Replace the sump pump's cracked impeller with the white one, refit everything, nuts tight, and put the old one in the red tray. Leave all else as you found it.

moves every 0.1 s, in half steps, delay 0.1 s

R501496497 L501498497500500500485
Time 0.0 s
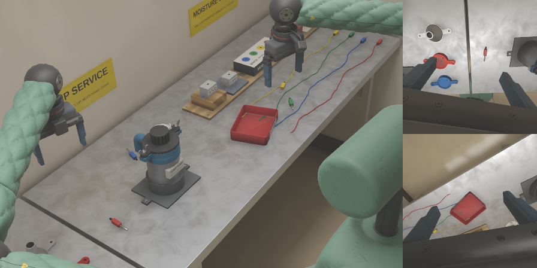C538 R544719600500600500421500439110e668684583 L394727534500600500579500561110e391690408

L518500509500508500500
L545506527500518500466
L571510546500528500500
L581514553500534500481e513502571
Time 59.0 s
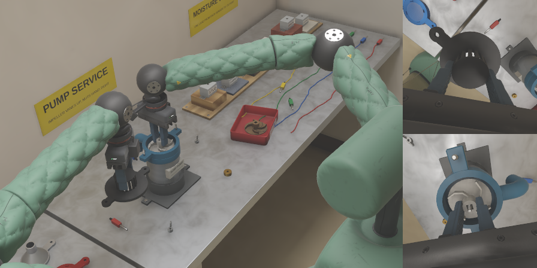C538 R452757580500600500420500560022e578692590 L436738518500600500510500600055e391689401

hold
R503506498
R503498498500500500520
R503496498
hold
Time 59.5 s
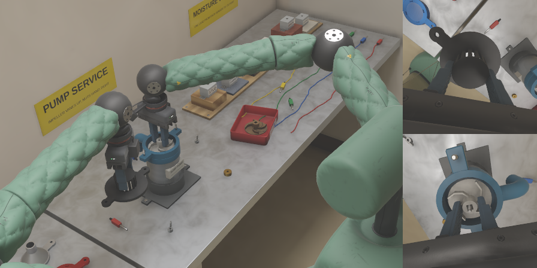C538 R452758580500600500420500560039e578692590 L436739518500600500510500600055e391689401

hold
R504490499
R504474499
R506454501
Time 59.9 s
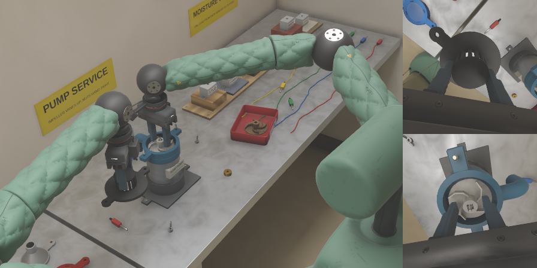C538 R452757580500600500420500560042e579691590 L436738518500600500510500600055e391689400

R518440502500498500500
R541438506500496500500
R572456513500494500500e554488511
R597482518500494500500e580496517
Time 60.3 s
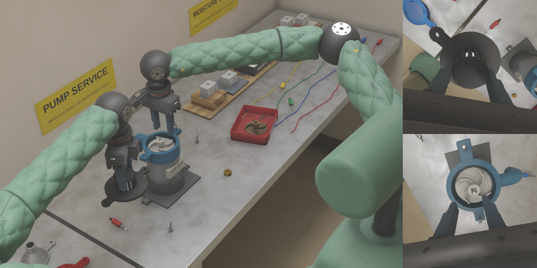C538 R457745581500600500419500558042e583687590 L436738518500600500510500600055e391689400

R611506520500494500500
R613520519500494500500
R607536518499494498500
R596550516499494498500
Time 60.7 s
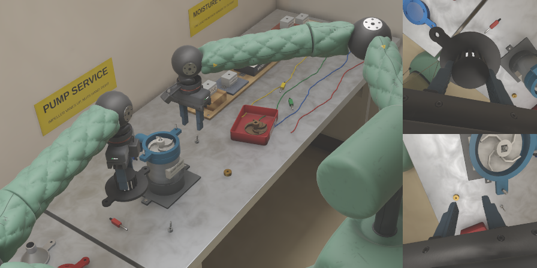C538 R479748585499600500416499554042e603687594 L436738518500600500510500600055e391689400

R585566514499494498500e567540512
R574580512500494500500e556542510
R557594509500494500500
R541598506500494500500
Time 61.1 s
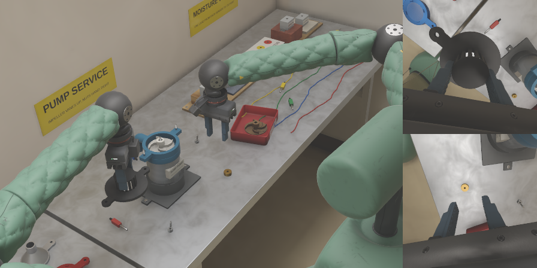C538 R496763588500600500414500551042e620694597 L436738518500600500510500600055e391689400

R528600502500494500500
R518590502500494500500e493546507
R510572500e492534506
R504550499500496500500
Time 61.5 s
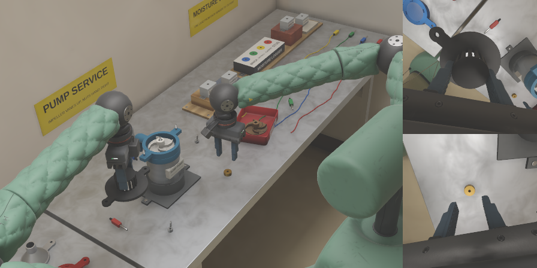C538 R501783589500600500412500547042e625704598 L436738518500600500510500600055e391689400

R503534498
R502520499
R502510499
hold
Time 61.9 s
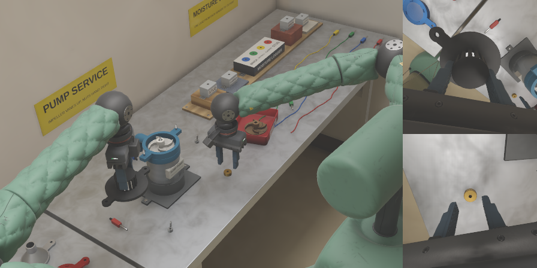C538 R501790589500600500411500546042e625708599 L436738518500600500510500600055e391689400

hold
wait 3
R499496498
hold
hold
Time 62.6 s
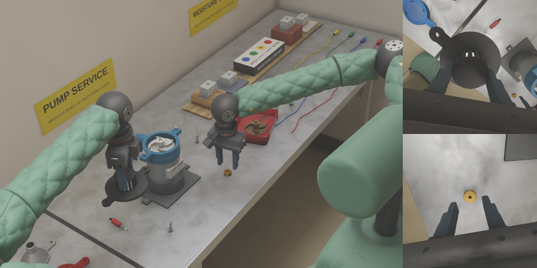C538 R501790589500600500411500546042e625708599 L436738518500600500510500600055e391689400

hold
R501516497
R501534497
R501540497
R502532499
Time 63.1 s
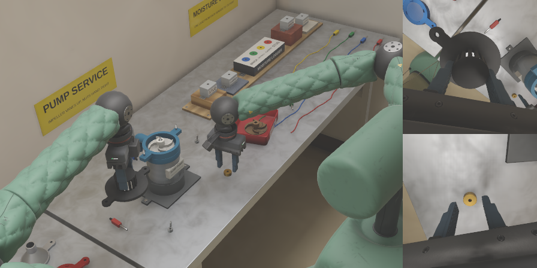C538 R501794588500600500411500546042e624710599 L436738518500600500510500600055e391689400

R502518499
R502506499
hold
R502496499500500500460
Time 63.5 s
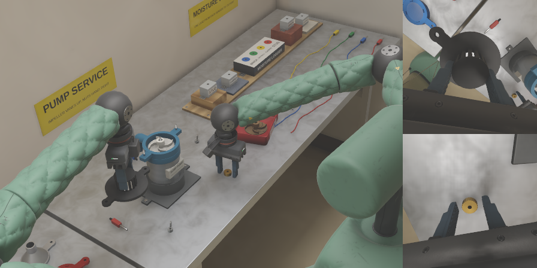C538 R501799588500600500411500546042e623712599 L436738518500600500510500600055e391689400

R502496499500500500460
R502498499500500500460
R502498499500500500466
hold
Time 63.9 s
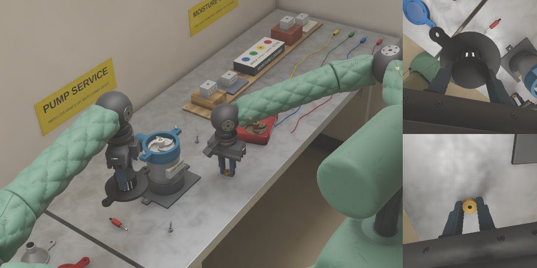C538 R501798588500600500411500546022e623712599 L436738518500600500510500600055e391689400

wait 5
R502472499500496500500e490490500
R499444498500492500500e492478498
R491414497501484502500e488466496
R484404494500478500500
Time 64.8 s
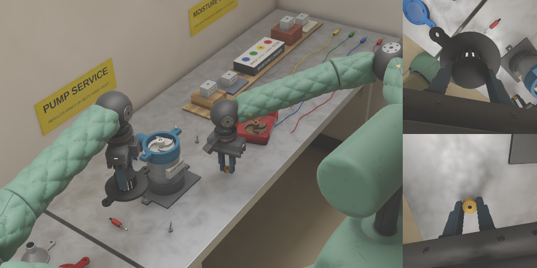C538 R500793588500600500410500544022e624709599 L436738518500600500510500600055e391689400

R468394493500474500500
R457400491500472500500
R446406489500472500500e438466494
R440414488500474500500e434464492
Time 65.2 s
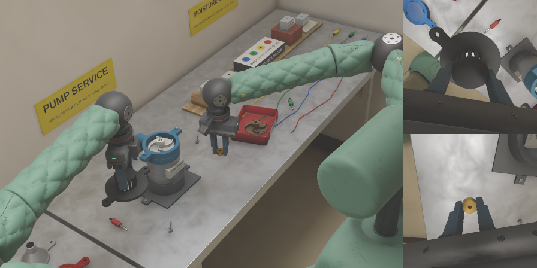C538 R494773587500600500404500527022e620701598 L436738518499600500510500600055e391689400

R432414486500474500500
R428422484500474500500
R425426484501472502500
R424432485501472502500
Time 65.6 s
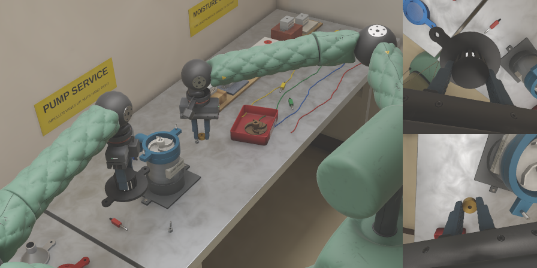C538 R480757585500600499400500508022e607693596 L436738518500600500510500600055e391689400

R418436484501474502500
R415444483500474500500e401484476
R417468485500474500500
R425496486501476502500
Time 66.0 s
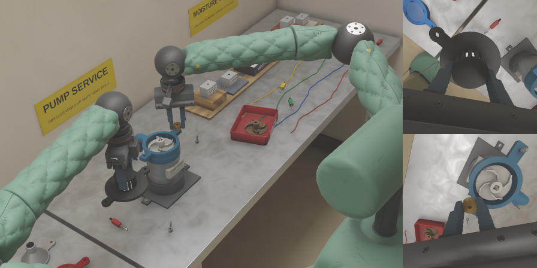C538 R463744581500600499401500489022e590688592 L436738518500600500510500600055e391689400

R453524491501482502500
R481534496501488502500
R500526500
hold
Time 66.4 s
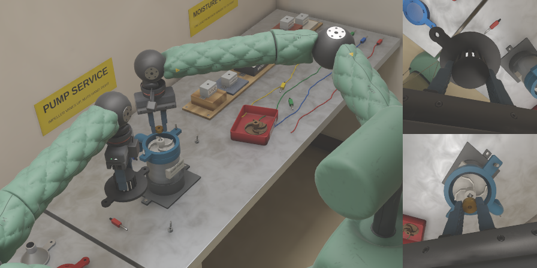C538 R452747580500600500403500475022e579691590 L436739518500600500510500600055e391689401

hold
hold
hold
R503500501
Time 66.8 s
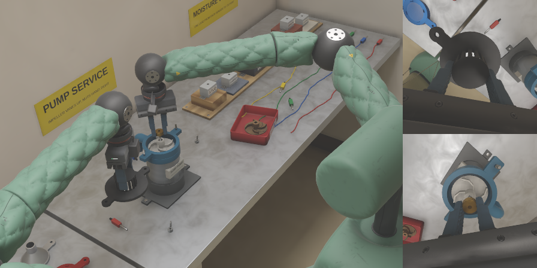C538 R452749579500600500403500475022e579691590 L436738518500600500510500600055e391689400

R504504502
R504506499
R504506499
R503506498
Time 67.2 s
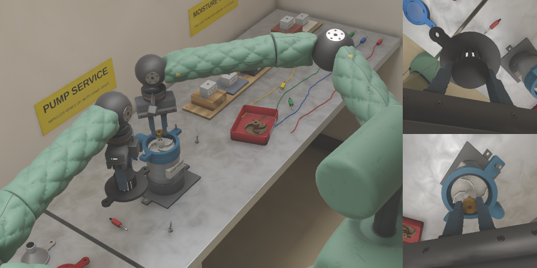C538 R452750580500600500403500475022e579692591 L436738518500600500510500600055e391689400

R503504501
R503504501
R503506501
R503506498
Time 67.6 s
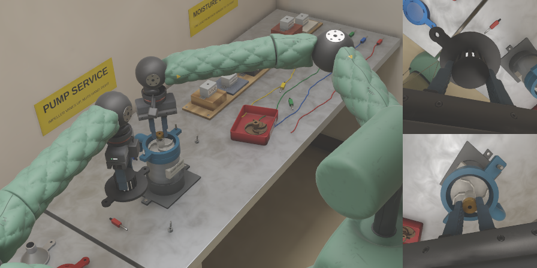C538 R452751580500600500403500475022e579693591 L436738518500600500510500600055e391689400

R503504498
hold
R503498498
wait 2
R503498498500544500500e485498496
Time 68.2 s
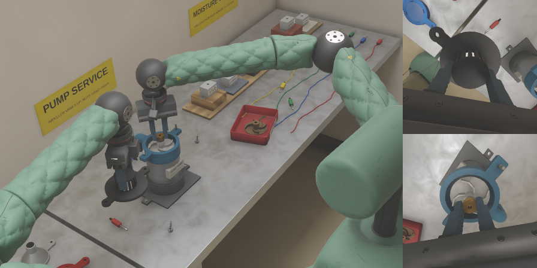C538 R452753580500600500403500475022e579693591 L436738518500600500510500600055e391689400

R503500498500592500500
R503500498500614500500
R503500498500614500500e484488491
R503500498500618500500
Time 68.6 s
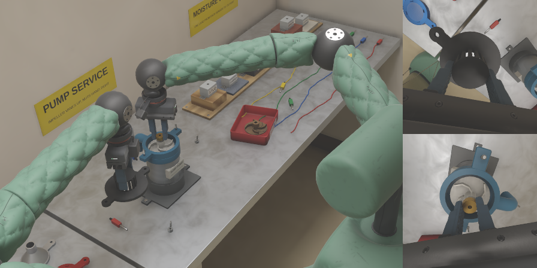C538 R452753580500600500403500525022e579691590 L436738518500600500510500600055e391689400

R503500498500610500511
R503500498500572500500
hold
hold
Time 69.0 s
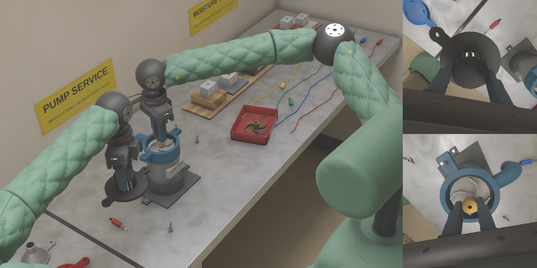C538 R452753580500600500443500582033e578687589 L436738518500600500510500600055e391689400

hold
R510494498
R518494495
R524494500e509502503
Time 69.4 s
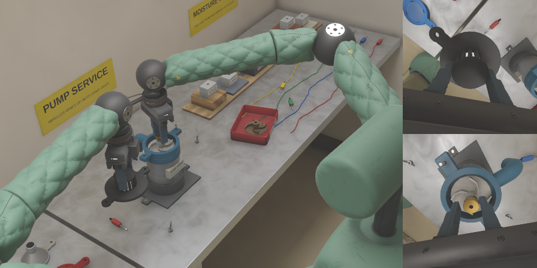C538 R453753579500600500444500583033e579687589 L436738518500600500510500600055e391689400

R528496505
R531496496
R532496483
R524496471
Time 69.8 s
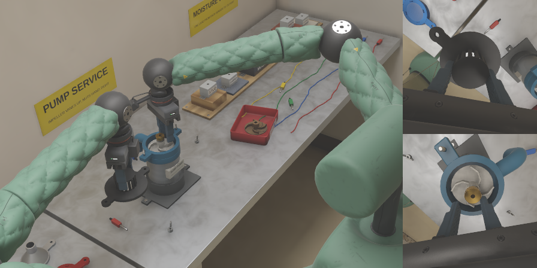C538 R458753580500600501445499583034e584685590 L436739518500600500510500600055e391689400

R514496468498500501500
R501498473
R487498475
R477498477
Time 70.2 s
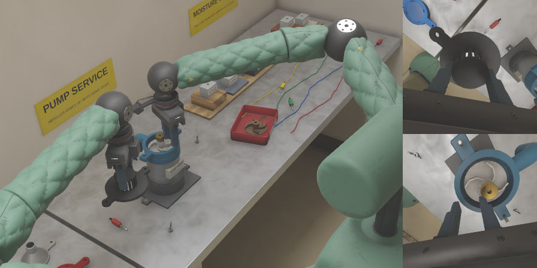C538 R460753575500600501445500584032e586685590 L436738518500600500510500600055e391689400

R472498481
R471498486
R473498492
R476498504
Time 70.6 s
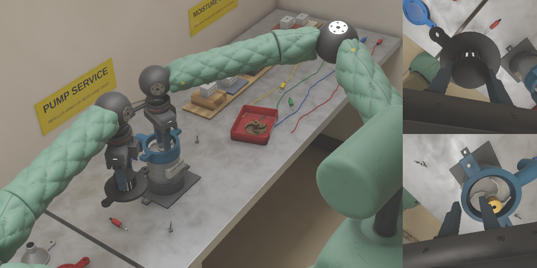C538 R455753570500600500445500583032e580685589 L436738518500600500510500600055e391689400

R480498516
R487498526e474508494
R492498527
R506498530
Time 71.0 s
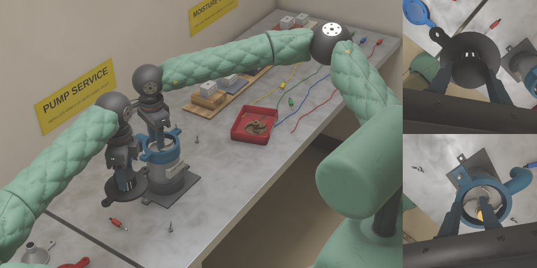C538 R450753573500600500444500583033e576686588 L436739518500600500510500600055e391689400

R518496529
R530496526
R534496518
R534496510
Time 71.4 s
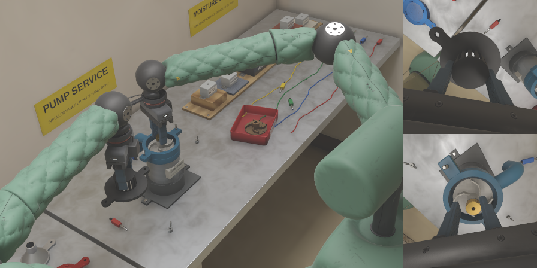C538 R453753579499600500444499583034e579686589 L436739518500600500510500600055e391689401

R531496503
R529498492
R525498480
R519498472
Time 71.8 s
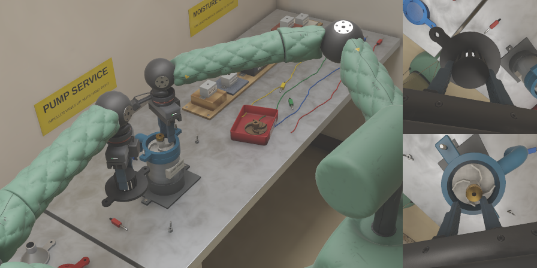C538 R458753580499600501445499583034e584686590 L436738518500600500510500600055e391689400

R513498469
R498498472
R486498473
R476498475
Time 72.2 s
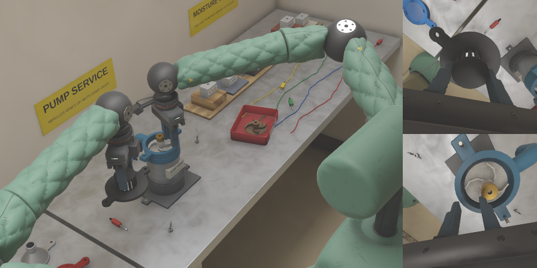C538 R460753574500600501445500583032e586685590 L436738518500600500510500600055e391689400

R473498482
R472498488
R472498495
R469498504e459508490
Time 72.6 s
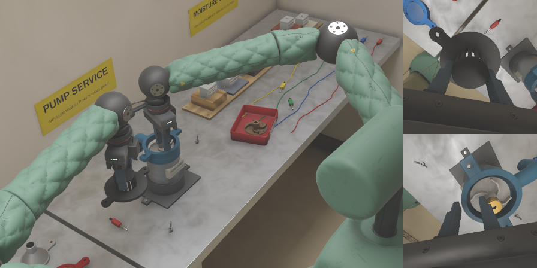C538 R454753570500600500445500583032e580685589 L436738518500600500510500600055e391689400

R469498514
R476496529
R489496537
R512496538
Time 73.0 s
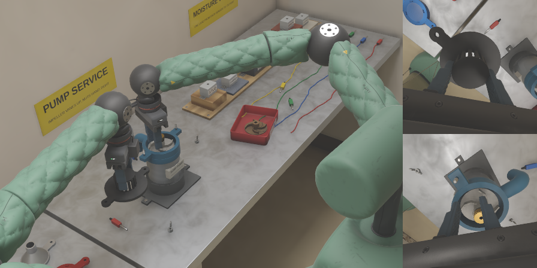C538 R448753575500600500445500583033e575686587 L436739518500600500510500600055e391689401

R529496531
R527496518
hold
hold
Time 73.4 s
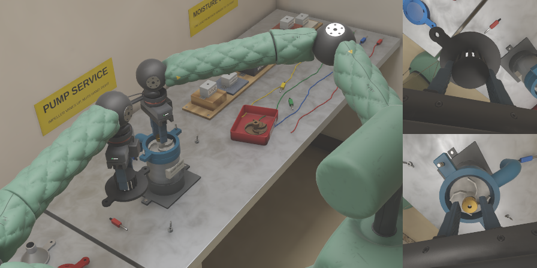C538 R452753580499600500444500583033e579687589 L436738518499600500510500600055e391689400

hold
R504498499500500500467
R504496499
hold
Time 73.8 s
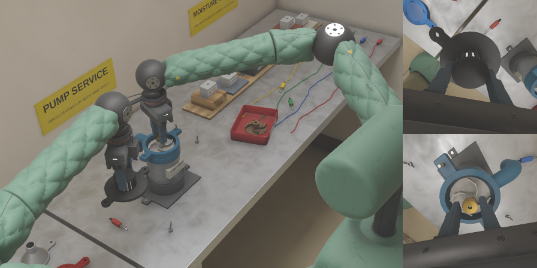C538 R452754580500600500444500583024e579687589 L436739518500600500510500600055e391689400

hold
R503496498500508500500
R504496499500546500500
R504496499500588500500e484488491
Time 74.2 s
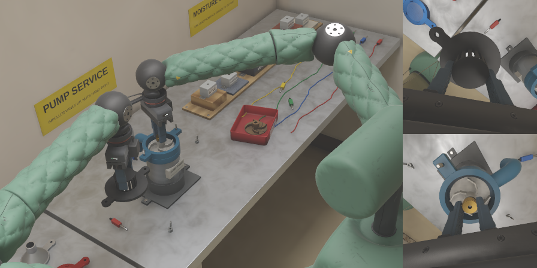C538 R452754580500600500449500586024e579687589 L436738518500600500510500600055e391689400

R504496499500610500500
R503496498500618500500
R503496498500618500500e481480486
R503496498500618500500
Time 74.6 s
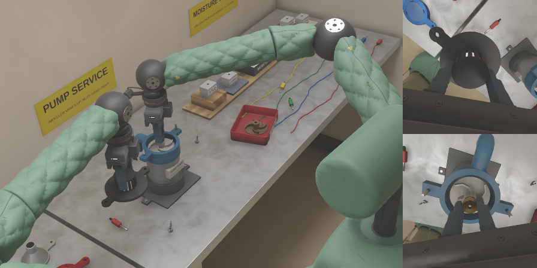C538 R452754580500600500523500597023e578682587 L436738518500600500510500600055e391689400

R503496498500618500500
R503496498500620500500e483478485
R503496498498620501500
R503496498498618501500
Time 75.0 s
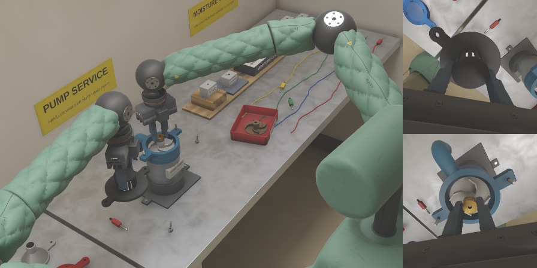C538 R452754580500600500588500548023e577675585 L436738518500600500510500600055e391689400

R503496498500616500500e477476482
R503496498500616500500
R502496499500618500500
R503496501500614500500e475474478
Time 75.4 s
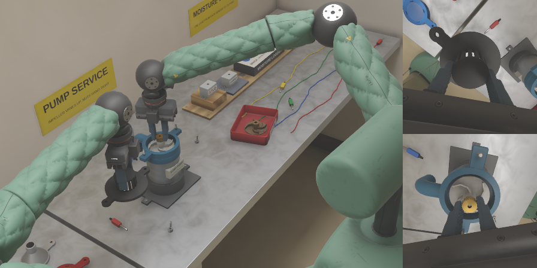C538 R452754580500600500595500468024e576668581 L436738518500600500510500600055e391689400

R503496501500584500500
R503496501500558500500
R504498499500486500500
hold
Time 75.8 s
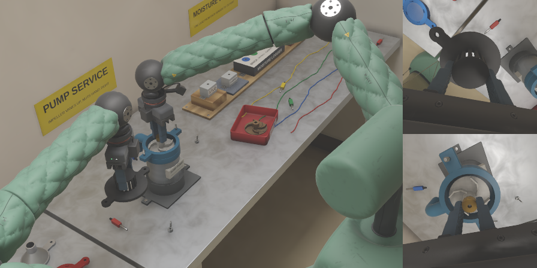C538 R452754580500600500567500426023e574662577 L436738518500600500510500600055e391689400

hold
hold
hold
R504498499500498500518 L511496529
R504494499 L519494562
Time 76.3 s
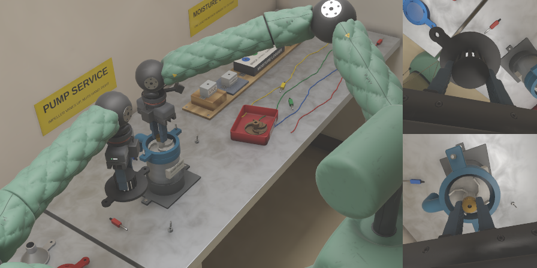C538 R452754580500600500577500436022e575663578 L436738518500600500510500600055e391689400

R506472501500494500500 L528494590
R507448507500486500521 L531492598e521494607
R517424532501458502500 L532492599e526492608
R532428560501430502509 L533488596e531494608
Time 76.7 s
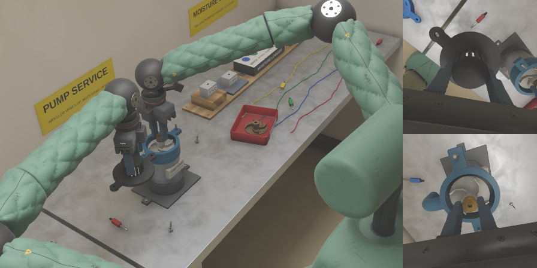C538 R452751580500600500579500439037e576663578 L440738535500600499510501600055e394687417

R547470592500414500500 L532494602e535500610
R550512611499410498504 L529498604e537504606
R550540618500406500500 L528500607e541508608
R549550612500406500503 L529502602e543510604
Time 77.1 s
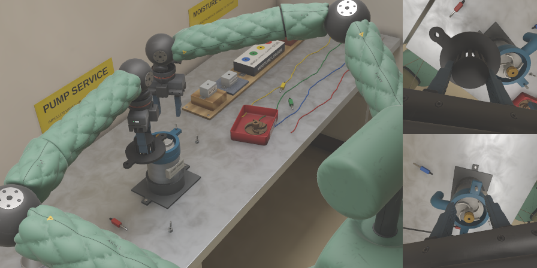C538 R460743597500600500600500490050e585668584 L446737555500600500510501600055e401684438

R549560602502406499500 L528506593e544516598
R548568593503408501500 L525512582e543520590
R540586582501408502500 L517522556e532524568
R532598570501408502500 L510526532
